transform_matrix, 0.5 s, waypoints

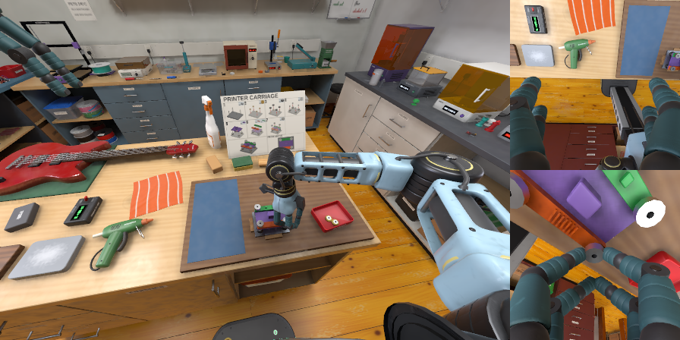R 373 -171 952, -21 -20 -96, 69 -73 0, 14, tips 19 -16 131, 19 15 131, -19 5 128, -19 -5 128. L 476 304 1351, 0 0 -100, 0 -100 0, 112, tips 19 66 131, 19 -66 131, -19 -66 131, -19 66 131. Base. Head -10 45. Camera 134 -14 1448, 69 -12 -71, -17 -98 0
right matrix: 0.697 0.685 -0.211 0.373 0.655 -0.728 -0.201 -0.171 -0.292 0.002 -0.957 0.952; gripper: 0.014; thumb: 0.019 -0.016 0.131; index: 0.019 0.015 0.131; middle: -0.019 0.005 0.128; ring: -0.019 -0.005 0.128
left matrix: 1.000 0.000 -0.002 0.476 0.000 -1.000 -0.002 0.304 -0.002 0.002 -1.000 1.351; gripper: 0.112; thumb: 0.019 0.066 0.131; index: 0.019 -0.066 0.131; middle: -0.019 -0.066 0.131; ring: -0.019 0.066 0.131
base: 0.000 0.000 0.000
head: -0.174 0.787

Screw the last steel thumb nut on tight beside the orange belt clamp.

right matrix: 0.814 -0.526 -0.249 0.371 -0.505 -0.851 0.147 -0.152 -0.289 0.006 -0.957 0.951; gripper: 0.000; thumb: 0.019 0.014 0.112; index: 0.019 -0.029 0.097; middle: -0.019 -0.028 0.100; ring: -0.019 0.028 0.100
left matrix: 1.000 0.000 -0.001 0.476 0.000 -1.000 -0.001 0.304 -0.001 0.001 -1.000 1.351
head: -0.174 0.780
